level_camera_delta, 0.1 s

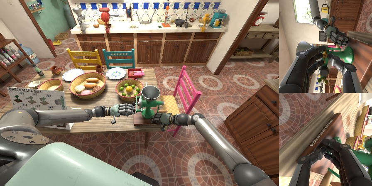R 113 737 404, -67 66 35, -58 -75 32, 0, tips 0 -5 142, 23 2 146, 0 8 148, -23 2 146. L -48 619 407, 100 1 3, -1 100 0, 10, tips 0 13 144, 23 -8 145, 0 -15 147, -23 -9 145. Base. Camera 783, 0 73 68, 100 0 0

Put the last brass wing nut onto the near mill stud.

R500507499500500502500t500497501i500500500m500496498r500500500 L506500501500500500490t500492496i500502499m500509497r500502499 B500500500
